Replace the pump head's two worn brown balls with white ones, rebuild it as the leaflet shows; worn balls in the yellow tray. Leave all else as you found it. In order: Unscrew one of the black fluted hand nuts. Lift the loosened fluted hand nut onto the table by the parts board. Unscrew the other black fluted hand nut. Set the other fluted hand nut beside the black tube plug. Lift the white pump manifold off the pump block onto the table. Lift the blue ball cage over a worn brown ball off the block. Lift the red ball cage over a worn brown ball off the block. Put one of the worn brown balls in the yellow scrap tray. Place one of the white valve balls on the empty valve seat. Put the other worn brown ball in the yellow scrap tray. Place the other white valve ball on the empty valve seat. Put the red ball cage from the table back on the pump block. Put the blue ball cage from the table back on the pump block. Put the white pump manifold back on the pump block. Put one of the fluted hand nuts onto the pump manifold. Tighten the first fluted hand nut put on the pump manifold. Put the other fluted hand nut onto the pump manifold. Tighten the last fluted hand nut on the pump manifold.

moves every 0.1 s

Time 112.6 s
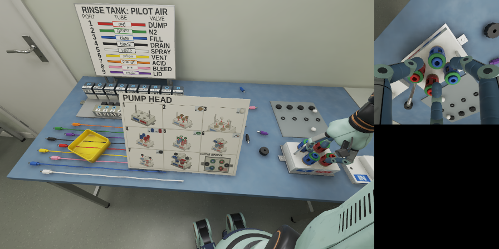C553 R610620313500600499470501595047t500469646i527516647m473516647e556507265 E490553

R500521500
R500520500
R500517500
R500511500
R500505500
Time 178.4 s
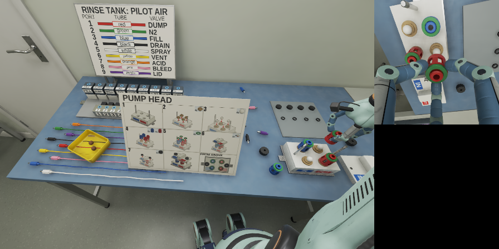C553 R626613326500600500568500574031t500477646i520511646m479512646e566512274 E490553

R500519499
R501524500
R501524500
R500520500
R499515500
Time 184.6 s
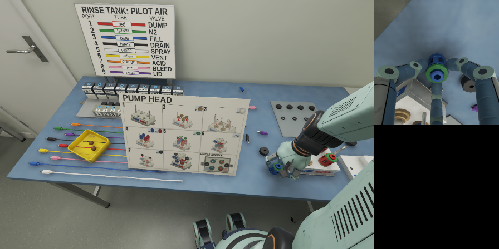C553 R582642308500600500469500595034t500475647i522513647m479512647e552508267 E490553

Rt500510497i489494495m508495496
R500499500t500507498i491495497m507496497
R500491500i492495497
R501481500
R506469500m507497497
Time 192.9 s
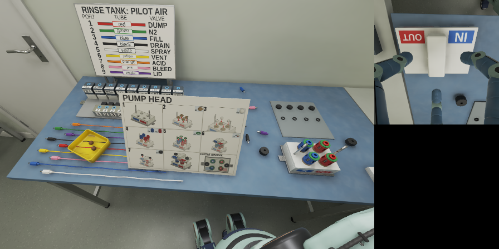C553 R693630297501600500415500553081t500451647i542524647m458524647e613539273 E490553

R501519501499500501500
R501524501
R501522500
R500517500
R499512500
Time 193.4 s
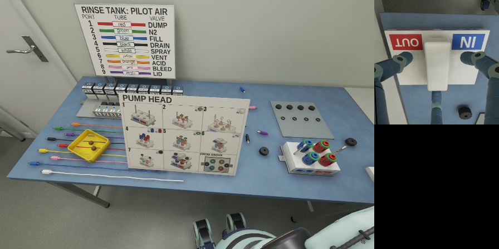C553 R693640298499600499415500553081t500451647i542524647m458524647e617543275 E490553

hold
R500501500
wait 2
Rt500505500i496498500m504498500
R500500500
Rt500505500i496498500
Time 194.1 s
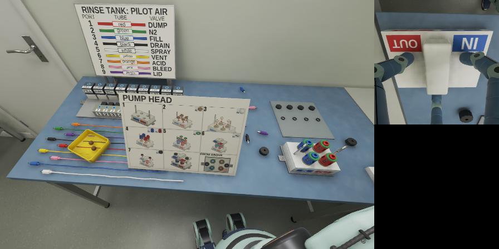C553 R693642298500600500415500553077t500454647i540523647m459524647e617544275 E490553

Rt500505500i496498500m499500500
Rt500505500i496498500m499500500
Rt500505500i496498500
Rt500505500i495497500
Rt500506500i495497500
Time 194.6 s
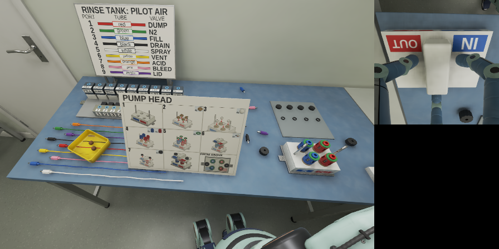C553 R693642298500600500415500553069t500461647i535520647m458524647e617544275 E490553

Rt500506500i495497500
Rt500506500i495497500
Rt500506500i495497500
Rt500506500i495497500
Rt500506500i495497500
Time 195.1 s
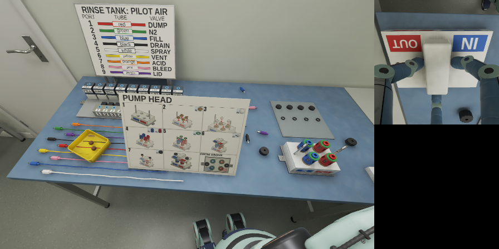C553 R693642298500600500415500553057t500471647i528516647m458524647e617544275 E490553

Rt500506500i495497500
Rt500501500i495497500
Rt500507497i492495496m509495498
Rt500519491i477486488m526485493
Rt500530484i466480477m539477484
Rt500532482i464478474m541476482
hold
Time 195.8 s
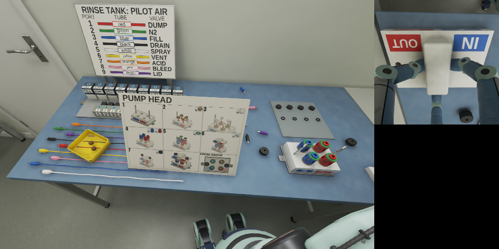C553 R693643298500600500415500553048t500475646i523514646m461522646e617544275 E490553

R500495499t500530483
R500487500
R498473501
R494459502
R487449503
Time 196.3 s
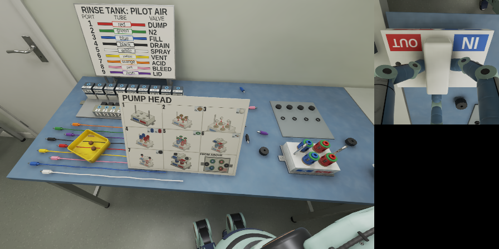C553 R692633298500600500415500553048t500475646i523514646m461522646e614540274 E490553

R479448506
R470454509
R463461512
R457468513
R454474514
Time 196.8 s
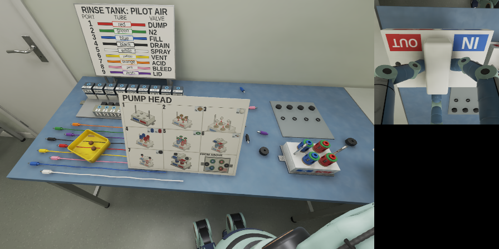C553 R673610304500600500415500553048t500475646i523514646m462522646e596524273 E490553

R451479515
R450483515500501501500
R449487516
R449491516
R449494516
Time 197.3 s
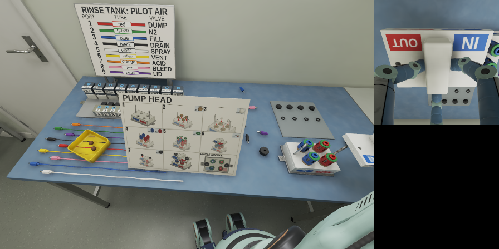C553 R649604311500600500416500554048t500475646i523514646m462522646e575514271 E490553

R448496516
R451499515500501500500t500529484i465477474m539478482
R452502514
R460504512
R471504509
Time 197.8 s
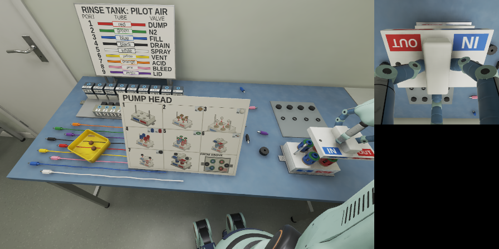C553 R621605319501600500416501555048t500475646i524514646m462522646e560509267 E490553

R484503505
R492503502
R497501501500500501500
hold
hold
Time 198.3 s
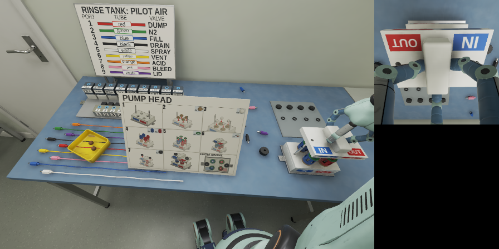C553 R618607320500600500416500555048t500475646i524514646m462522646e558508267 E490553

hold
R500498500
R499500501
R499501501500501500500
R500501500
R500501499
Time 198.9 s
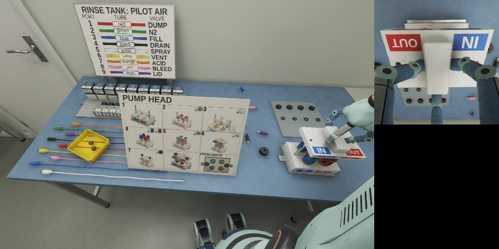C553 R618609321500600500417500556048t500475646i524514646m462522646e559509267 E490553

R500501499
R500501500
hold
R500499500
R499498500
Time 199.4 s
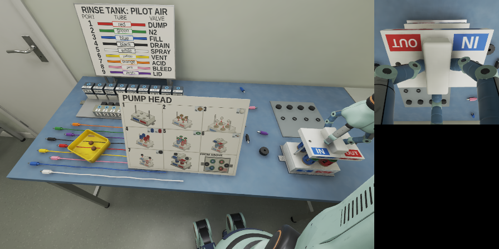C553 R618610321500600500417500556048t500475646i524514646m462522646e559509268 E490553

R499498500i465476474m538477482
R499498499
R499499499
R500499500
R501499500
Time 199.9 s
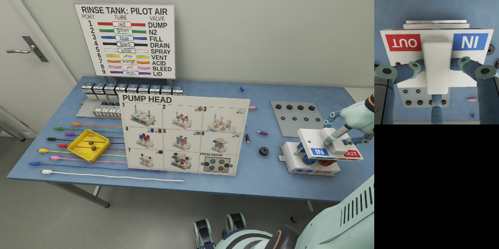C553 R618611321500600500417500556048t500475646i524513646m462522646e559509268 E490553

R500500500
R500502500
R500502500
R500502500
R499502499
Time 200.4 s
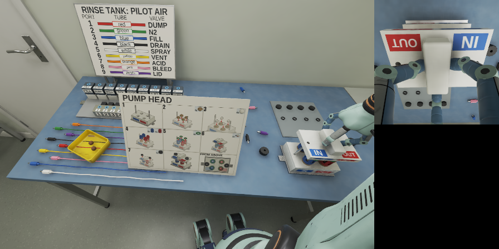C553 R618612321500600500417500556048t500475646i524513646m462522646e560509269 E490553

R500501499
Rm537476482
R500498500
R499498501
hold
